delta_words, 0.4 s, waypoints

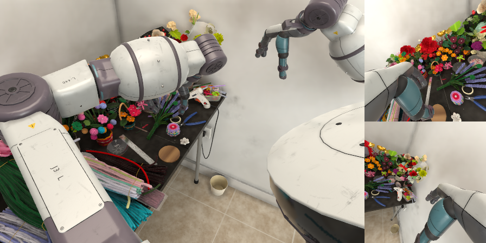R 307 441 767, 0 100 0, -29 0 96, 119, tips 21 -14 152, 30 130 154, 6 130 155. L -36 555 660, 0 100 -1, 97 0 -23, 63, tips 22 -17 153, 30 -100 155, 6 -100 155. Camera 750, 1 68 73, 100 -1 0

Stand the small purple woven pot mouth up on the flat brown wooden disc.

R down 1 tipaway 0 L right 14 down 74 away 65 ccw 25 open 1t500501500i500501500m500500500
